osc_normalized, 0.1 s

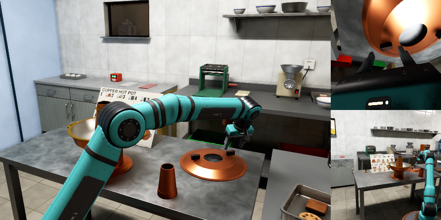R 977 -75 87, 18 35 -92, -89 46 0, 66. Camera 13 -687 591, 64 72 -29, 75 -66 0

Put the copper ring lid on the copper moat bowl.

[0.013, 0.022, -0.055, 0.000, 0.000, 0.000, -0.21]
